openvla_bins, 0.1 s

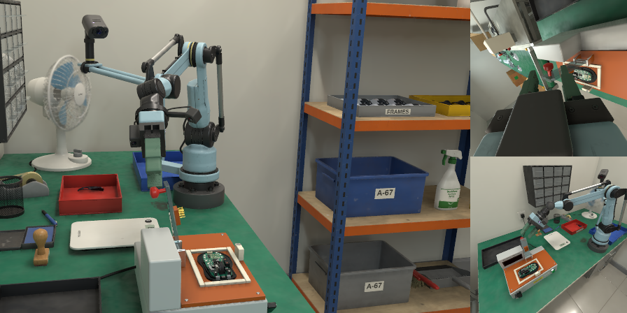R -156 36 1035, 11 82 -56, -7 57 82, 44. Camera 549, 4 -97 -25

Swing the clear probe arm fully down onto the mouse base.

128 131 126 128 128 128 109
